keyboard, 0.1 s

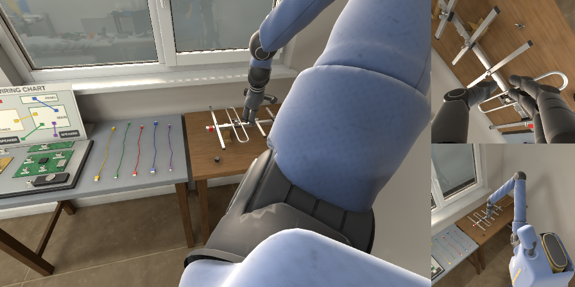R 168 502 790, 6 93 36, -48 34 -80, 21, tips 0 -23 176, 15 21 178, -15 21 178. Base. Head -63 40. Camera 654, 0 64 76, 100 0 0

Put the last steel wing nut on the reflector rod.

> d12 f1 s6 q7 l3
